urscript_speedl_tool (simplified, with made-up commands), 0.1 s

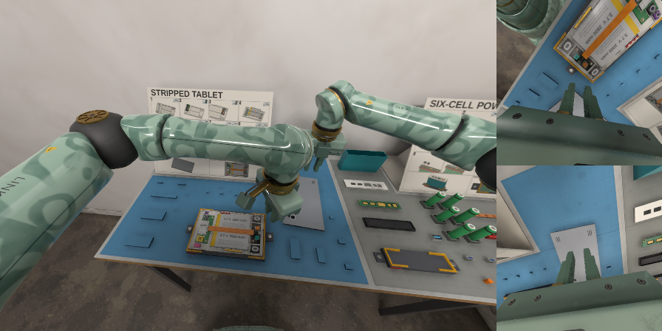R 200 373 367, 0 100 0, 99 0 -16, 18. L 60 382 211, -1 100 0, -40 0 91, 17. Base. Head 0 45. Camera 1291, 0 71 71, 100 0 0

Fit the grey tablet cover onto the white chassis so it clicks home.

right: speedl(in_tool([0.113, -0.031, 0.118, 0.00, 0.00, 0.00]), a=5)
right: rq_move(213)
left: speedl(in_tool([-0.100, -0.089, 0.004, 0.01, -0.01, -1.28]), a=5)
left: rq_move(216)
set_base([0.000, 0.000, 0.00])
set_head([0.00, 0.00])
